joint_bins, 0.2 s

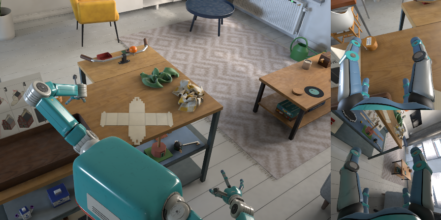R joints -66 89 57 144 113 -12 46, 342 -305 160, 66 62 -43, 74 -61 28, 126, tips 0 -73 123, 72 0 123, 0 72 123, -72 0 123. L joints 41 127 -63 115 -128 54 50, 340 730 151, 32 71 -62, 88 3 48, 126, tips 0 73 123, 72 0 123, 0 -73 124, -73 0 123. Torso joints 341. Base. Camera -593 -595 1348, 63 44 -64, 62 -78 6

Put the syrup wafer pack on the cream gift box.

128 128 128 128 128 128 128 255 128 128 128 128 128 128 128 128 128 128 128 128 123 122 110 97 107 99 149 254 128 128 128 128 128 128 128 128 128 128 128 128 128 128 128 128
